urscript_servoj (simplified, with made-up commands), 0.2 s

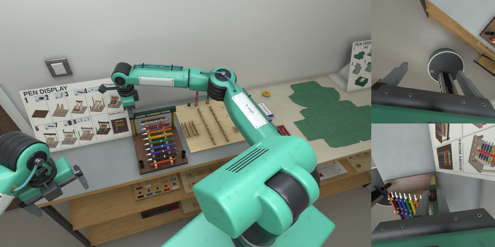R joints 100 14 -98 62 101 -89 -21, 728 -67 184, 0 1 -100, 93 -37 0, 17. L joints 121 62 -90 122 -63 105 -116, 426 284 330, 0 0 -100, 0 -100 0, 110. Torso joints 590. Camera 45 201 915, 50 -44 -75, -63 -78 4
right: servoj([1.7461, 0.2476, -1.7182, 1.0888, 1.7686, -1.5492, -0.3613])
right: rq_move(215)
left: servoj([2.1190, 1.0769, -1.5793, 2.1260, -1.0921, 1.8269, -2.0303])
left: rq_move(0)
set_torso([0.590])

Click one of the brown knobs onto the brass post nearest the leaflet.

right: servoj([1.7461, 0.2471, -1.7186, 1.0875, 1.7686, -1.5505, -0.3620])
right: rq_move(189)
